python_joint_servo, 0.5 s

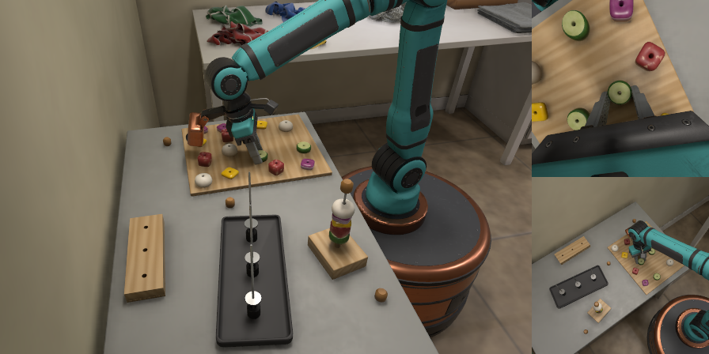R joints -28 1 112 7 84 22, 504 264 27, -31 -2 -95, -6 100 0, 39. Camera 397 1142 660, 8 -78 -63, -100 -9 0
arm.servo_j([-0.483, 0.015, 1.956, 0.127, 1.461, 0.392])
arm.gripper.move(0.039)

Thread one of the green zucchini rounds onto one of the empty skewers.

arm.servo_j([-0.534, 0.025, 1.853, 0.140, 1.548, 0.452])
arm.gripper.move(0.033)
